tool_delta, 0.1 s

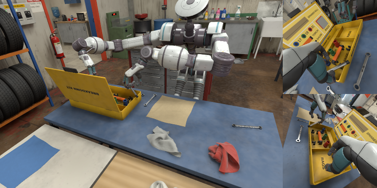R -413 508 1174, 0 100 0, 47 0 -88, 36, tips 22 30 153, 30 86 155, 6 87 155. L -96 541 1026, 0 100 0, 92 0 40, 31, tips 25 -24 144, 24 -96 148, 8 -54 108. Base. Camera 668, -4 51 86, 100 7 0

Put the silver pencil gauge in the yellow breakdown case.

R500500500500500500499t500500500i500500500m500500500 L500500500500500500578t499534509i505469506m497434547 B500500500
